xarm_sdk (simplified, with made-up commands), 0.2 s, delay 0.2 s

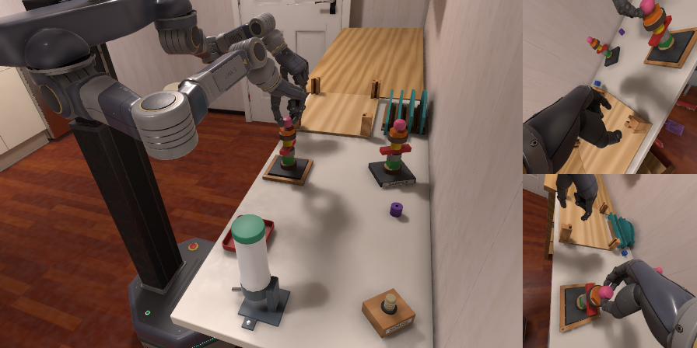R 451 105 175, 0 0 -100, 59 81 0, 22, tips 14 26 124, 24 64 125, 6 63 125, -10 43 56, -22 42 51. L 402 360 153, 9 19 -98, -90 43 0, 30, tips 15 -16 125, 15 -78 126, 6 -43 74, -10 -40 66, -22 -39 59. Base. Camera 718 -700 609, -33 74 -59, 93 36 -8
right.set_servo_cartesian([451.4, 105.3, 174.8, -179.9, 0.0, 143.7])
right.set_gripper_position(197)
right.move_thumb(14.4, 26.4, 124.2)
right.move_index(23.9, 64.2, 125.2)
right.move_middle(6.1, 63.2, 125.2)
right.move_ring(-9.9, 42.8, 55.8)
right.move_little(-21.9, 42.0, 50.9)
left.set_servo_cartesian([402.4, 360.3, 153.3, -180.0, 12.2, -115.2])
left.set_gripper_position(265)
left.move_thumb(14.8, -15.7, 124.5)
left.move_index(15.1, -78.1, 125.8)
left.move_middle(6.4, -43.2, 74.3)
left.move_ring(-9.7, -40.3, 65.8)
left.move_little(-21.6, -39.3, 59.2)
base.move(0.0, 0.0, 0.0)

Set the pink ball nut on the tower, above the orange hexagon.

right.set_servo_cartesian([450.7, 104.0, 173.0, -179.6, 0.1, 99.2])
right.set_gripper_position(64)
right.move_thumb(16.0, 40.9, 120.4)
right.move_index(23.0, 56.0, 123.3)
right.move_middle(5.4, 56.9, 122.2)
right.move_ring(-10.0, 43.0, 55.4)
right.move_little(-21.6, 42.1, 51.1)
left.set_servo_cartesian([402.7, 360.6, 153.0, -180.0, 12.2, -115.2])
left.set_gripper_position(266)
left.move_thumb(15.0, -15.1, 124.5)
left.move_index(15.1, -78.2, 125.8)
left.move_middle(6.4, -43.2, 74.5)
left.move_ring(-9.7, -40.2, 65.8)
left.move_little(-20.8, -38.9, 59.3)
